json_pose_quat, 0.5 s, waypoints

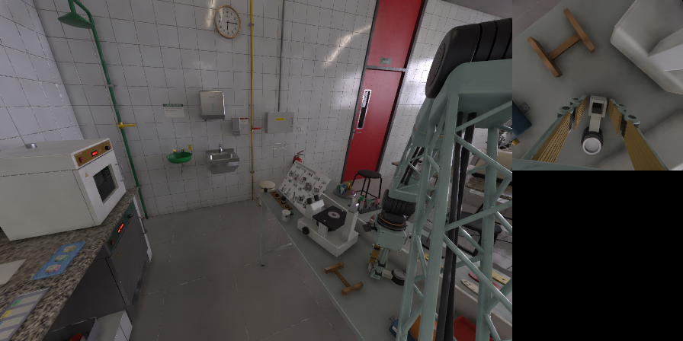R 420 -500 31, 0 -1 -100, 73 -69 1, 56. Base. Camera 68 180 713, 88 -30 -37, -32 -95 0
{"arm": {"position": [0.420, -0.500, 0.031], "rotation": [0.003, 0.918, 0.396, 0.000], "gripper": 0.056}, "base": [0.000, 0.000, 0.000]}

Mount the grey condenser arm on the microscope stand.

{"arm": {"position": [0.420, -0.500, 0.030], "gripper": 0.024}}
